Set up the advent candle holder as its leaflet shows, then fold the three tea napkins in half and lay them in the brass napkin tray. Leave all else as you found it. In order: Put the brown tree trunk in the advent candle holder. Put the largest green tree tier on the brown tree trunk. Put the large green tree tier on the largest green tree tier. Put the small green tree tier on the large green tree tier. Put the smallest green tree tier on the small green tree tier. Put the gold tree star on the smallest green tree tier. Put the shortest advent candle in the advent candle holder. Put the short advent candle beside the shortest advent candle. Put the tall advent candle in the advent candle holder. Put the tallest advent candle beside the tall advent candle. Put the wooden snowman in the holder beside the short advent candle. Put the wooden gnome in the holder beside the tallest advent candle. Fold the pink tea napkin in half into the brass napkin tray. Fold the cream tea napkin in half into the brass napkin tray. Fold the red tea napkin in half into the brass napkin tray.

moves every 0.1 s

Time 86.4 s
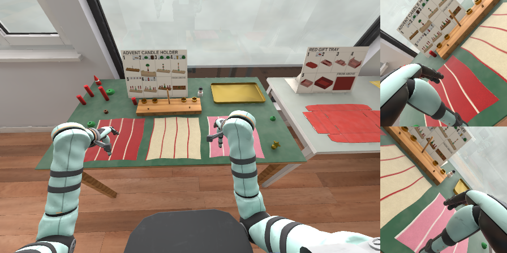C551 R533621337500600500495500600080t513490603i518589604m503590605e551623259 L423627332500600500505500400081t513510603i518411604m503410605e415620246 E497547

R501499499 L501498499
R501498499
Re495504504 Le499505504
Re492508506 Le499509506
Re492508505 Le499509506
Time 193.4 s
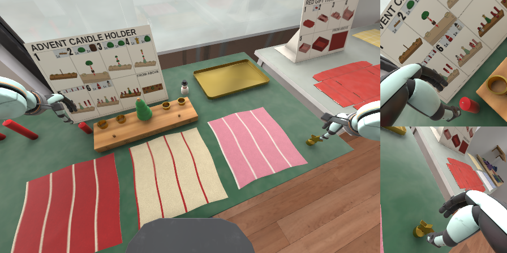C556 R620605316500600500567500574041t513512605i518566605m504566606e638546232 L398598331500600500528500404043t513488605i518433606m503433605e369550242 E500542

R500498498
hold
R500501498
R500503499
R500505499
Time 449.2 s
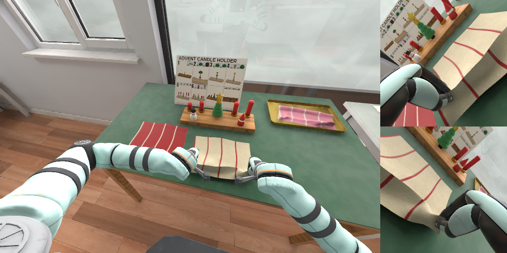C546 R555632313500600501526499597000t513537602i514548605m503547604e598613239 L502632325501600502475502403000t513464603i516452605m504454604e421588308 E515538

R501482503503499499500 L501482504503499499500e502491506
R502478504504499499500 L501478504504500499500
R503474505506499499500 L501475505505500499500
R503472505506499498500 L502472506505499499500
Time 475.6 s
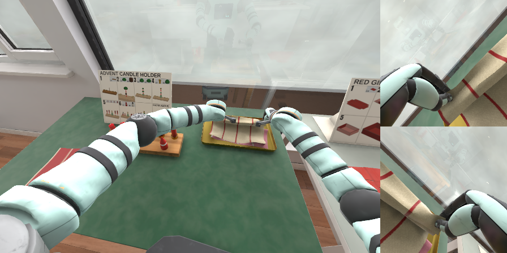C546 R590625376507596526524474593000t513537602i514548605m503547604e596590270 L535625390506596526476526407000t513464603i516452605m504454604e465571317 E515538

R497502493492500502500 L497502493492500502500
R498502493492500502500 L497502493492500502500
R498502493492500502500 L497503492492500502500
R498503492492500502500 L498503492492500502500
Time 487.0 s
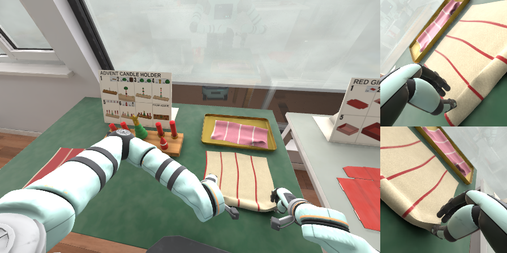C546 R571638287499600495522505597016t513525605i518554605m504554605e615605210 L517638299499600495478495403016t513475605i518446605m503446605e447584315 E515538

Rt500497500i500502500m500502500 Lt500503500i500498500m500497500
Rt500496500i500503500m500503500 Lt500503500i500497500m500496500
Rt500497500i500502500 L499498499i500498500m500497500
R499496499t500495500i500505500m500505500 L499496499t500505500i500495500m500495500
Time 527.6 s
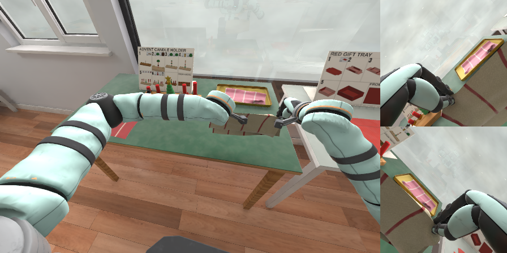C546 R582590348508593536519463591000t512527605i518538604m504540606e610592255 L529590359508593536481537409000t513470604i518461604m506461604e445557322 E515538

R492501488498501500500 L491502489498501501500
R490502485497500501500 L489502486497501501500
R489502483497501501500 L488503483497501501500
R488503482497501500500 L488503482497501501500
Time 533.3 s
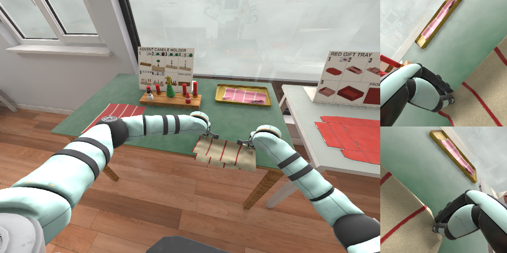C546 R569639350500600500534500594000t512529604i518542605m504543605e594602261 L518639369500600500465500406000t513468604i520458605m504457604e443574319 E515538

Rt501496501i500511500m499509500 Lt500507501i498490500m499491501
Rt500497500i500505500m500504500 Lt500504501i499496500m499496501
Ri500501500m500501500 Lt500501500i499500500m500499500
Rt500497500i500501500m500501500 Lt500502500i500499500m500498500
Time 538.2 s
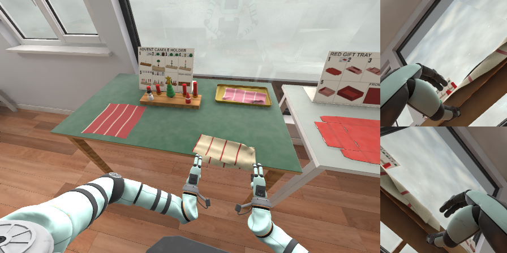C546 R567648324519542589509409541044t512511605i518568605m503568605e595620220 L508648336519542589491591459044t512489605i517433605m503432605e435610294 E515538

R503498514 L503498513
R502498508 L501498508
R501498503
hold
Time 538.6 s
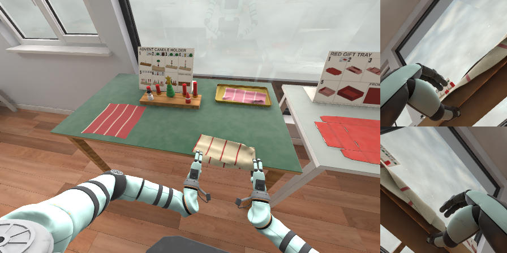C546 R569648329519542589509409541044t512511605i518568605m503568605e594619224 L509648341519542589491591459044t512489605i517433605m503432605e436609295 E515538

Rt501504500i500497500m500497500 Lt500497500i500503500m500503500
R499498500t501505500m500498500 Lt501495500m500502500
Rt501513498i500492499m500496499 L500498500t501486498i500508499m500504499
Rt500502500i500499500m500499500 Lt500497500i500502500m500501500
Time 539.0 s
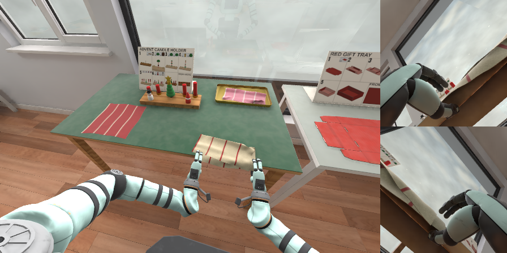C546 R568648329519542589509409541036t513516604i518564605m503565605e594619224 L509647341519542589491591459036t513484604i517436605m503435605e436609295 E515538

Rt500508498i500494499m500496499 Lt500499500i500502500m500503500
R500499498t500498501i500499501m500498501 Lt500501500m500501500
Rt500501500i500499500m500499500 Lt501492498i500505499m500503499
R499498497t500508499i500495500m500497500 L500499498t500497500i500504500m500504500
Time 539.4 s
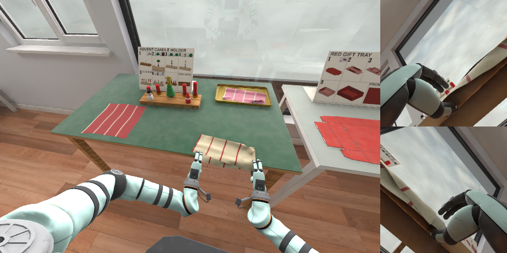C546 R568648329519542589509409541030t513519604i518561605m503563605e594619224 L509647341519542589491591459027t513478604i517440605m504438605e436609295 E515538

R499498497t500503500i500496500m500495500 L499499497t500497500i500504500m500504500
R499498497t500502500i500496500 L499498497t499499501i500503501m500504501
R499498496t500501501i500496500m500494500 Li500504500m500506500
Ri500496500m500495500 L499499498t500497500i500505500
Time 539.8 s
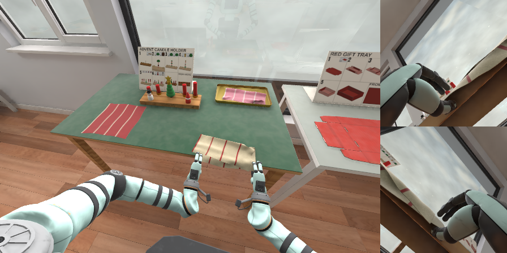C546 R568648327519542589509409541019t513524604i518555605m503556605e595619223 L509647340519542589491591459020t513477604i517445605m504443605e436609295 E515538

R500499498i500496500m500495500 Lt500497500i500505500m500505500
Rt500503500i500496500m500495500 Lt500497500i500505500m500505500
Rt500501500i500499500m500499500 Lt500497500
Rt500508498i500496499m500498499 Lm500501499
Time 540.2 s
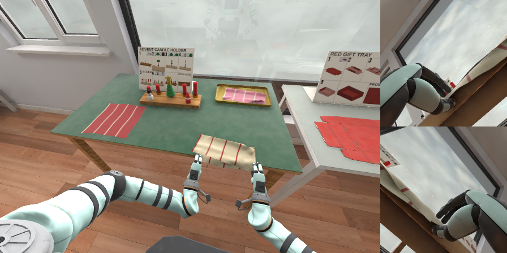C546 R568648327519542589509409541013t513526604i518552605m503552605e595619222 L508647340519542589491591459012t513474604i517450605m504448605e436609295 E515538

R499498499t501517494i499490496m500495497 Lt501490497i500507498m500503499
Rt503525489i499484493m501491496 L500498499t500497500i500505500m500505500
Ri499486494 Lt500497501m500504501
Rt502515493 Li500503501m500504501
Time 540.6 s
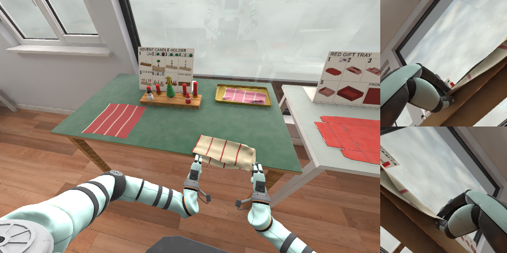C546 R568647327519542589509409541000t514538600i517548604m504550604e595619223 L509647340519542589491591459003t513469604i517454605m504452605e436609295 E515538

Lt500498501i500505500m500505500
R500501499 Lt500495500i500506499m500506500
Rt502514493i500485494m500492497 Lt500494500i500506498m500505499
Lt500493499m500501498
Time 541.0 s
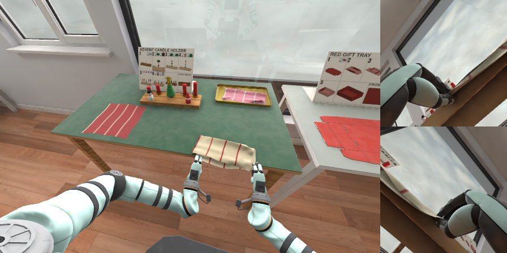C546 R568647328519542589509409541000t514539601i518549604m504550604e595619223 L509647340519542589491591459000t513468606i518457606m503454607e436609295 E515538

Lt500492499i500504499m500504498
Rm500491497 Lt501484494i499511496m500506497
Lt503475488i498517492m501510496
Rt501516492m500491496 Lt504470484i497521489m501511495
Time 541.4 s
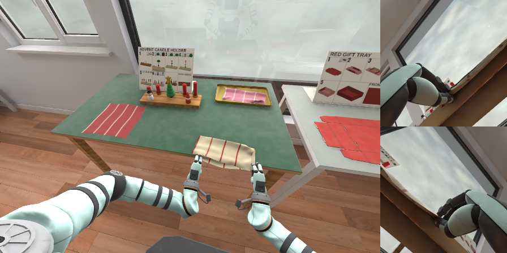C546 R568647327519541589509409540000t515538601i520547604m504550605e595620223 L509647340519542589491591459000t513465605i518458605m504457605e436610295 E515538

Rm500491496
Ri497486494 Li497519490
Rm500490496
hold
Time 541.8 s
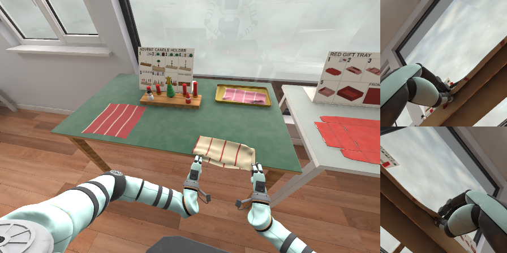C546 R568647327519542589509409540000t515538601i519547604m504550605e595619223 L509647340519542589491591459000t513464605i518459605m504459605e436609295 E515538

hold
Rt501516492i497486494
hold
hold
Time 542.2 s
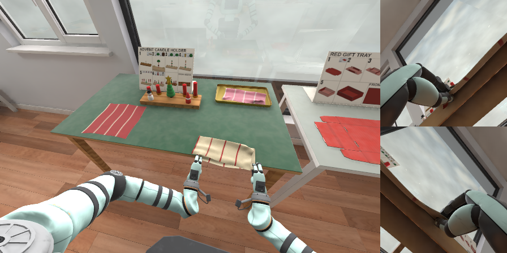C546 R568647327519542589509409540000t514538602i515547604m504548605e595619223 L509647340519542589491591459000t513464605i518459605m504459605e436609295 E515538

Rt502517491i501484493m500491496 L501499500
hold
hold
Ri503485494
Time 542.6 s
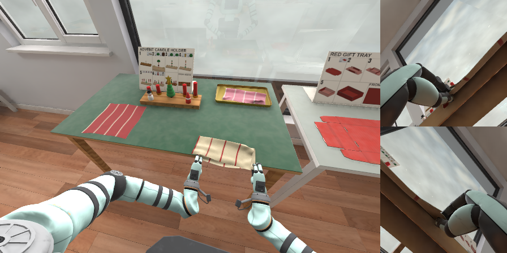C546 R568647327519542589509409541000t514538602i514547604m503548604e595619223 L509647340519542589491591459000t513464605i518459605m504460604e436610295 E515538

hold
hold
hold
Ri498484493m501492497
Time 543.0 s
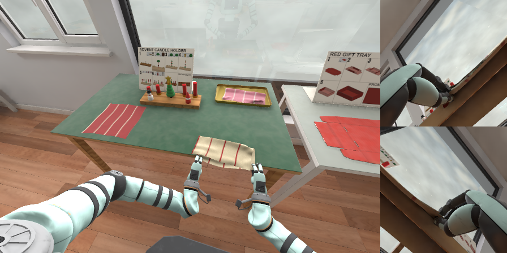C546 R568647327519542589509409540000t517539602i519547605m503546604e595619223 L509647340519542589491591459000t513464605i518459605m504460604e436610295 E515538

R498499499t499517491 L499497500
R498496499 L499494500
R499490499 L500489500
R500485499498499500500m500494497e509495500 L500484500499500500500
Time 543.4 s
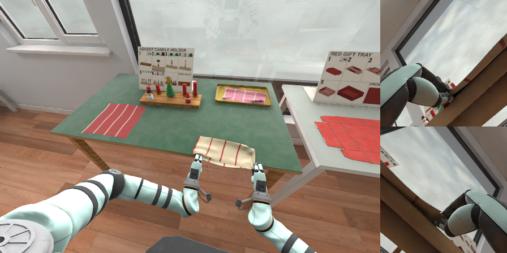C546 R568644327519543588510410542000t516538602i514546604m504544604e595619221 L509644340519543588491590458000t513464605i519458605m504460604e435609295 E515538

R500480501497500500500t500518491e510493501 L500479502497500500500
R500475504497500500500 L501476504496500501500
R501473507496500501500 L501475507497500501500
R502474509496500501500m500494497 L502474510496500501500
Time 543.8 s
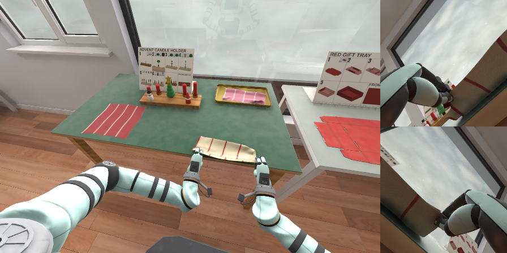C546 R568636329519547586510412546000t516539602i514546604m504544604e600617222 L509636342519547586490588454000t513464605i519458605m504461604e431604300 E515538

R502475511496500501500i503484493 L502475511495500501500e496484514
R502475513496500501500 L502476512496500501500t503473486e497483514
R502476513496500500500 L502476513496500501500e498483513
R502475513496500501500 L502476514496500500500
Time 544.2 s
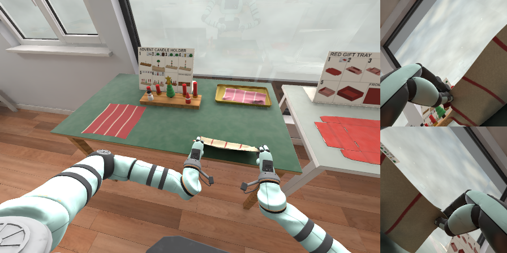C546 R569626335518553583511415552000t516539602i514546605m503544604e603614226 L510625347518554582488584448000t513464605i519458605m504460604e429596305 E515538

R502476514495500501500 L502477514496500500500
R503478515495500501500 L503478516495500501500
R503479517496500501500e507489521 L503480517495500501500
R503481519495500501500 L503481519496500501500e502481512
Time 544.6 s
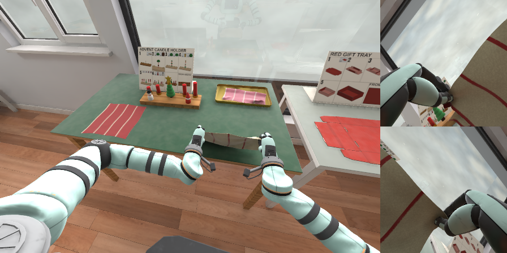C546 R571615343517560578513420559000t516539602i514546605m503544604e605610234 L512616356517561578487580441000t513464605i519458606m504460604e429589310 E515538

R504482519495500501500 L504481520496500501500e503480512
R504481519495500501500 L503481519495500501500e503480510
R503481519495500501500 L503482519495500501500e503481509
R503480519496500501500 L503481519495500501500e504481509
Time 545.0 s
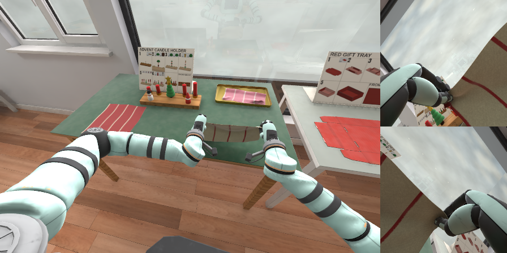C546 R572609351516566574514425564000t516539602i514546605m503544604e606605243 L514609364516566574486575436000t513463604i519458606m504460604e430581315 E515538

R503480517496500501500 L503480517495500501500e503482509
R503478515496499501500 L503478515496500501500e503482508
R503476513496500501500 L502476513497500501500e502482506
R502474510496500501500 L502474510497500501500e502482505
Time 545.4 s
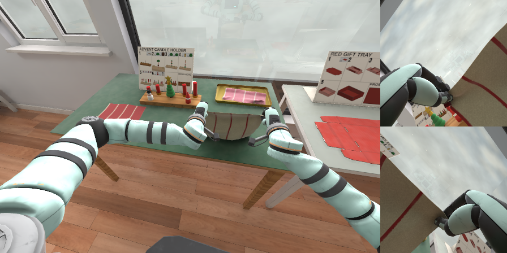C546 R574599359515571569515429569000t516539602i514546605m503544604e607598251 L515599371515571569485570431000t513463604i519458606m504460604e431573318 E515538

R501473508497500500500 L501473507497500500500e502482505
R501473507497500500500 L501474507497500500500
R501473505497500501500 L501474505497500501500
R500473500498500501500 L500473500
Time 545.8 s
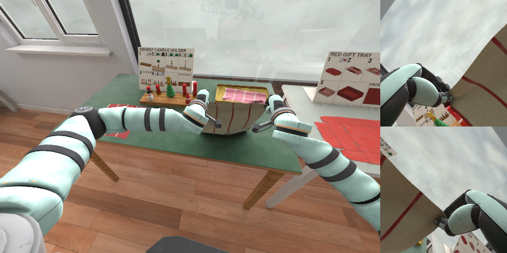C546 R575588361514574566516433572000t516539602i514546605m503544604e608591257 L516588374514574566484567428000t513463604i519458606m504460604e431565320 E515538

R498473495 L499473495499500500500
R498473491499500500500 L498473491498500500500e498486502
R498474489498500500500 L497474489e498485502
R498474489 L497475488e498488501
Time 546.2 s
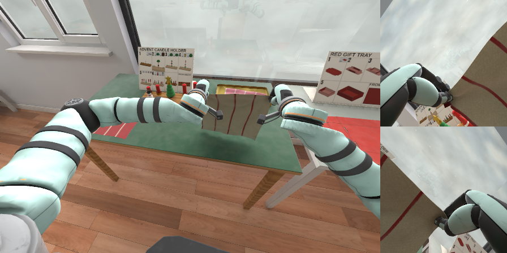C546 R574577358514576564516434574000t516539602i514546605m503544604e609587260 L515577371514575564484566426000t513463604i519457606m504460604e430559320 E515538

R498477490499500500500 L498476490499500500500e499490501
R498480491 L498480492e500491501
R498484493499500500500 L499484493
R499487495 L499488494499500500500
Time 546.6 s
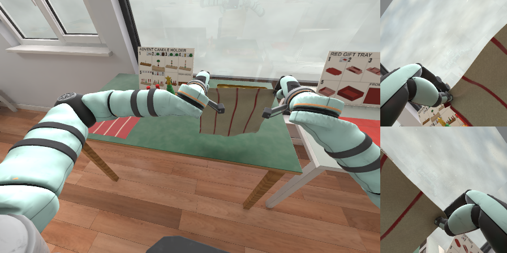C546 R573569355514576563516435575000t516539602i514546605m503544604e610584261 L514569367514576563484565426000t513463604i519457606m504460604e429555321 E515538

R499491496 L499492496
hold
hold
hold
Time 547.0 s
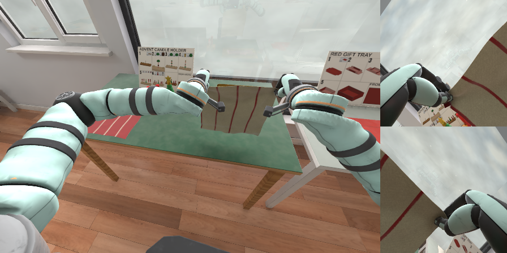C546 R573568354514576563516436575000t516539602i514546605m503544604e610584262 L514568367514577563484564425000t513463604i519457606m504460604e429555321 E515538

hold
hold
L499498498
hold
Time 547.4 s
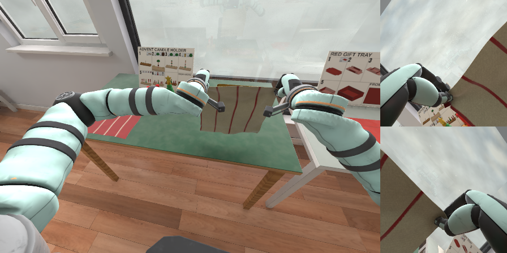C546 R573568354514576563516436575000t516539602i514546605m503544604e610584262 L514568367514577563484564425000t513463604i519457606m504460604e429555321 E515538

L499498498
hold
hold
hold
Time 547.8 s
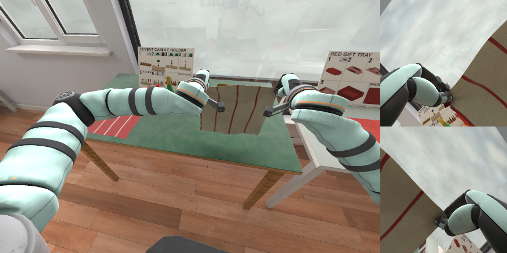C546 R573568354514576563516436575000t516539602i514546605m503544604e610584262 L514568367514577563484564425000t513463604i519457606m504460604e429555321 E515538

hold
hold
hold
hold
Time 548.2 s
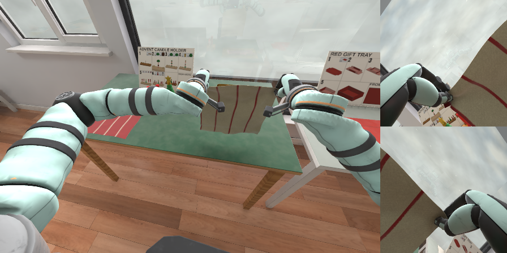C546 R573568354514576563516436575000t516539602i514546605m503544604e610584262 L514568367514577563484564425000t513463604i519457606m504460604e429555321 E515538

hold
hold
hold
hold
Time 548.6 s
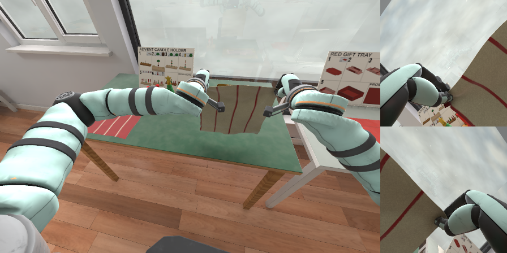C546 R573568354514576563516436575000t516539602i514546605m503544604e610584262 L514568367514577563484564425000t513463604i519457606m504460604e429555321 E515538

hold
hold
hold
hold
B501500500
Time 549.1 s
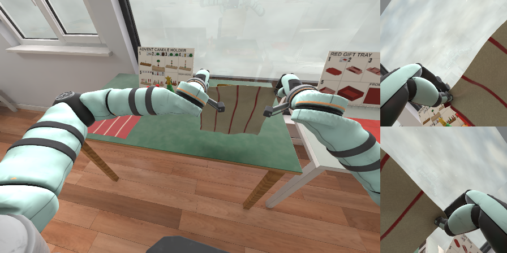C546 R573568354514576563516436575000t516539602i514546605m503544604e610584262 L514568367514577563484564425000t513463604i519457606m504460604e429555321 E515538

B507500499
B515500499
B524500498
B533500497
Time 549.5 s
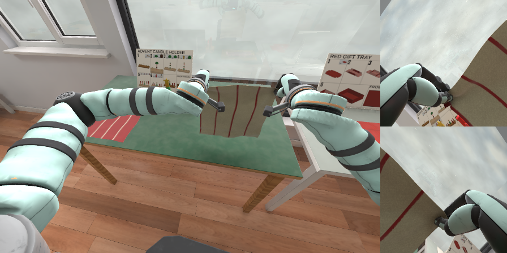C546 R574568355514576563516435575000t516540602i514546605m503544604e610584262 L514568368514576563484565425000t513463604i519457606m504460604e429555320 E515538

B540501497
B546501497
B552500496
B556500495
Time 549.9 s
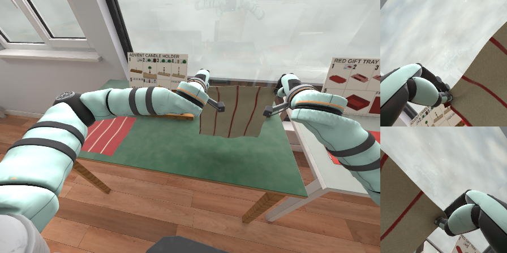C546 R573568354514576563516435575000t516540602i514546605m503544604e610584259 L514568367514576563484564425000t513463604i519457606m504460604e428555318 E515538

B559500495
B560500495
B560500495
R499498498 B559501496
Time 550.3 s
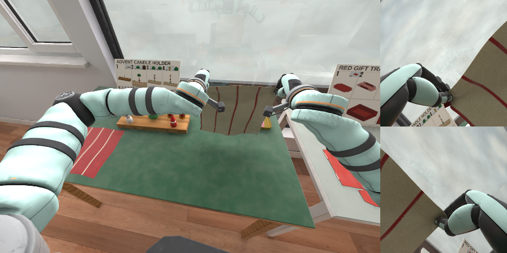C546 R573568354514577563516436575000t516540602i514546605m503544604e610583261 L514568367514577563484564425000t513463604i519457606m504460604e429554320 E515538

B556501496
B552500496
B547500496
B541500497
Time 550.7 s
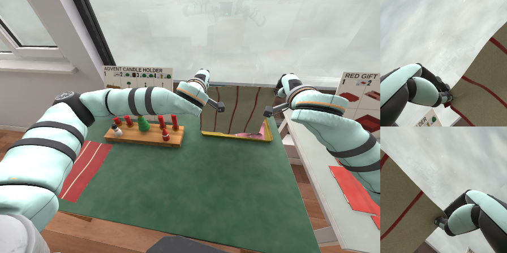C546 R573568354514577563516436575000t516540602i514546605m503544604e610584261 L514568366514577563484564425000t513463604i519457606m504460604e429554320 E515538

B533500497
B525500498
B516500499
B507500499
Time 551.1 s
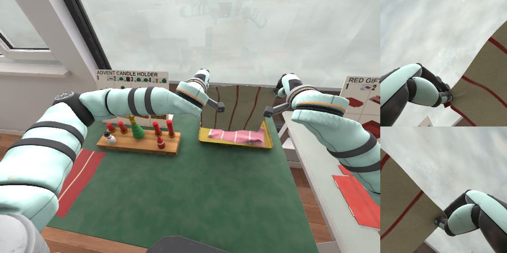C546 R573568353514577563516436575000t516540602i514546605m503544604e610583260 L514568366514577563484564425000t513463604i519457606m504460604e428554319 E515538

hold
hold
hold
hold
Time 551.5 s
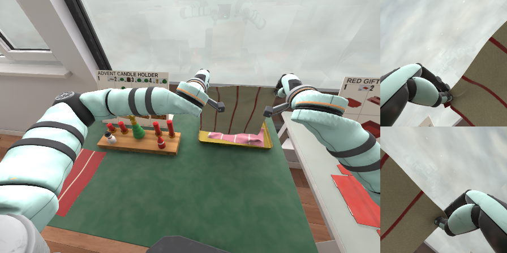C546 R573568354514576563516435575000t516540602i514546605m503544604e610584262 L514568367514576563484564425000t513463604i519457606m504460604e429555321 E515538

hold
hold
hold
hold
